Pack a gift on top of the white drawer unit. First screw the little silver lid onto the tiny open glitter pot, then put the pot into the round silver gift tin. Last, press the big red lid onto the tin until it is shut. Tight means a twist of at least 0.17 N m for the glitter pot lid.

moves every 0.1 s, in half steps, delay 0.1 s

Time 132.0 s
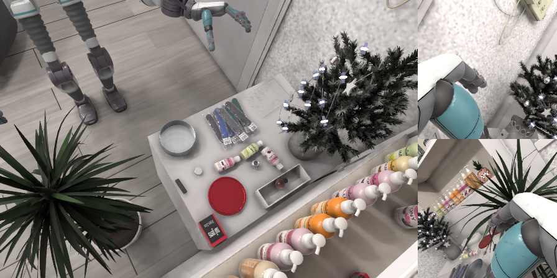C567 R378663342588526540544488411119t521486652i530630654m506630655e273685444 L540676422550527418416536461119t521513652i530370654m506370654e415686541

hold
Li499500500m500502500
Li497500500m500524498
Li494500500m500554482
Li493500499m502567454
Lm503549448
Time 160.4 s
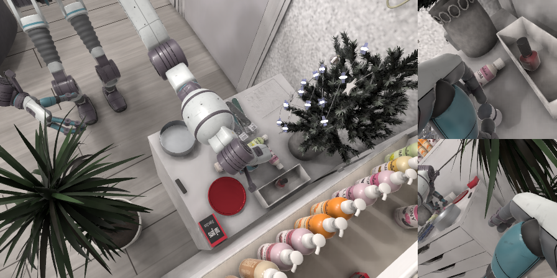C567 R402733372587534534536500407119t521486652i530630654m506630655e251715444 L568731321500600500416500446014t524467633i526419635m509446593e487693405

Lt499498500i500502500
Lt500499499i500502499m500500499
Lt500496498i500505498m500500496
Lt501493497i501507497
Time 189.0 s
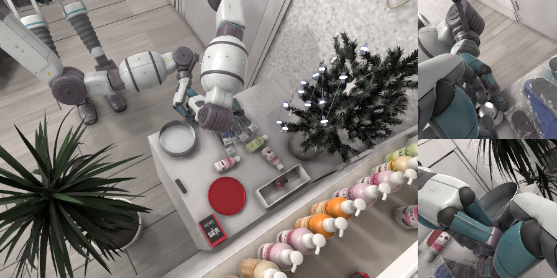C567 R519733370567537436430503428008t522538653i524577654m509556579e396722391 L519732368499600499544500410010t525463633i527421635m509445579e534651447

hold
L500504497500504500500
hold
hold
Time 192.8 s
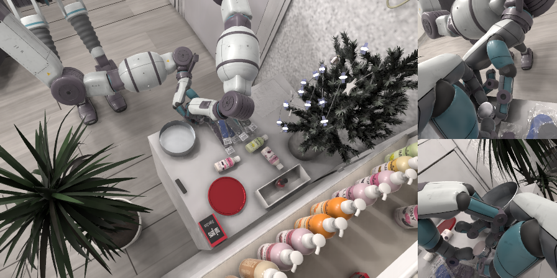C567 R519733370568537437431503428008t522538653i524577654m509556579e396722390 L519732367500600500594500465013t525466634i526420636m509446592e537654460

Lt501484493m500500496
Lt501483493i502516493m500500496
Lm500500496
Lm500500496
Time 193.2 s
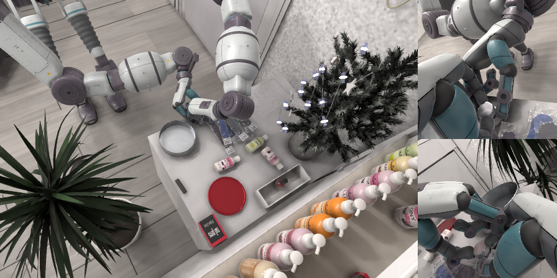C567 R519733370568537436431503428008t522539653i524577654m509556579e396722391 L519732367500600500594500465009t525463633i527421635m509446587e537654460

L499502498i503517492m500500496
hold
L499502498500502500500m500500497
L499502498500508500500
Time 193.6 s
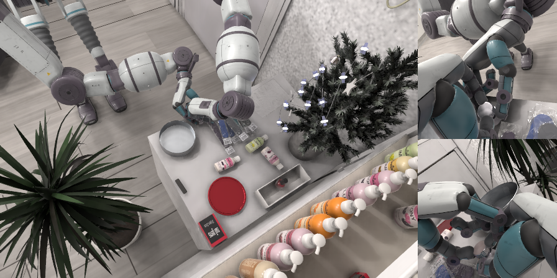C567 R519733370568537436431503428008t522539653i524577654m509556579e396722390 L519732367500600500594500465009t524463633i526421635m509446582e537654460

L499502498499518498500m500499498
L499502498500526497500
L497502500502530499500e496494472
L499502498502532499500
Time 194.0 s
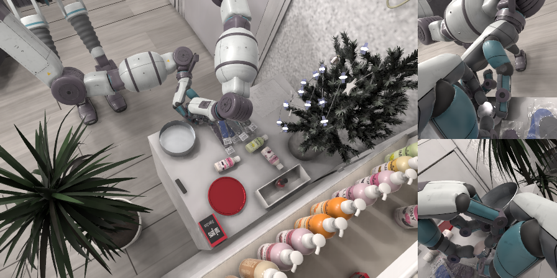C567 R519733370567537436430503428008t522539653i524577654m509556579e396722391 L519732367500600499589500455010t524463633i526421635m509445579e536654458

L499502498500532500500
L499502498500532500500
L500502500500532500500
L500502500500532497500
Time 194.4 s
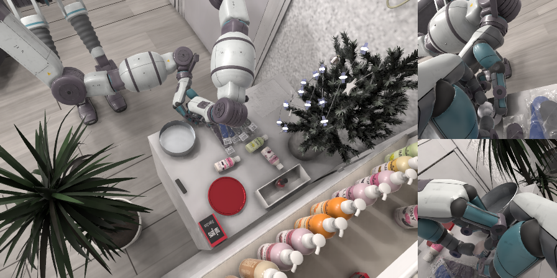C567 R519733370567537436430503428008t522539653i524577654m509556579e396722391 L519732367500600499577500436010t525463633i526421635m509445579e535653453

L497502500500532497500e497492480
L499502498502532499500
L499502498500532500500
L499502498500532500500
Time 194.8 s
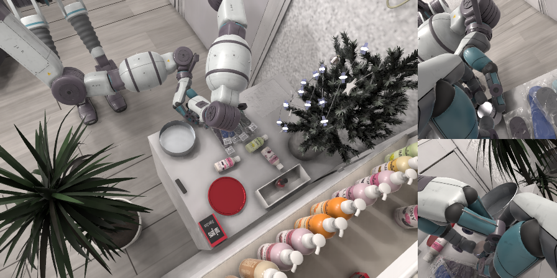C567 R519733370567537436430503428008t522539653i524577654m509556579e396722391 L519732368500600499563499422010t525463633i526421635m509445579e535652449

L500502500500532500500
L499502498500532497500e498482484
L499502498500528497500e499472483
L499502498500522500500
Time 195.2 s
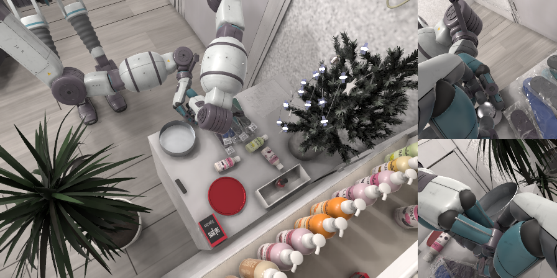C567 R519733370567537436430503428008t522538653i524577654m509556579e396722391 L519732368499600499544500410010t525463633i526421635m509445579e534651447

L500502500500514500500e500484487
L502502499500508500500
hold
hold
